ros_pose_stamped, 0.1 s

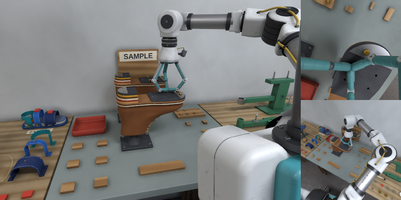R 609 -78 195, 1 0 -100, -97 24 0, 0, tips 0 -6 167, 5 3 166, -5 3 166. Base. Camera -76 247 485, 87 -32 -38, -34 -94 0
pose: {position: {x: 0.6086, y: -0.0783, z: 0.1945}, orientation: {x: -0.615, y: 0.788, z: 0.000, w: 0.003}}
gripper: {position: 0.0000}
thumb: {thumb_x: 0.0000, thumb_y: -0.0056, thumb_z: 0.1667}
index: {index_x: 0.0049, index_y: 0.0028, index_z: 0.1656}
middle: {middle_x: -0.0048, middle_y: 0.0025, middle_z: 0.1658}
base: {forward: 0.0000, left: 0.0000, turn_left: 0.000}

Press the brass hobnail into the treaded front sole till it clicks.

pose: {position: {x: 0.6077, y: -0.0788, z: 0.1768}, orientation: {x: -0.617, y: 0.787, z: 0.000, w: -0.001}}
thumb: {thumb_x: 0.0000, thumb_y: -0.0005, thumb_z: 0.1653}
index: {index_x: 0.0008, index_y: 0.0009, index_z: 0.1654}
middle: {middle_x: 0.0009, middle_y: -0.0010, middle_z: 0.1649}
base: {forward: -0.0002, left: 0.0001, turn_left: 0.000}
